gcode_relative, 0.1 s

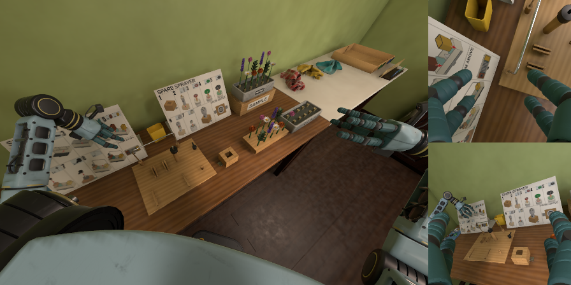R 478 -248 421, 31 95 -7, 86 -31 -41, 112, tips 19 -66 131, 19 66 131, -19 66 131, -19 -66 131. L 372 517 236, 33 -15 -93, -42 -91 0, 63, tips 19 40 131, 19 -40 131, -19 -40 131, -19 40 131. Base. Camera 124 20 696, 58 15 -80, 25 -97 0

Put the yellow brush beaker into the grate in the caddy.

T2 G91 G1 X0.0 Y0.0 Z0.0 A0.0 B0.0 C0.0 S63.1
M100 (base) 2.8 4.7 -2.4
